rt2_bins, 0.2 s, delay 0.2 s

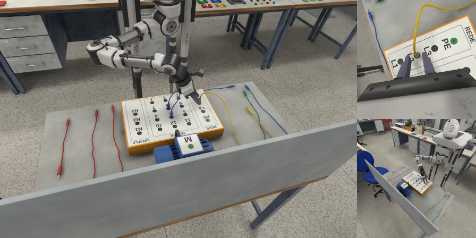R 615 51 96, 8 55 -83, 99 -17 -2, 30. Base. Camera 1272 -268 746, -63 23 -74, 29 96 5

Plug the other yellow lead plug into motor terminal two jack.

0 139 122 162 117 130 142 186 128 128 128
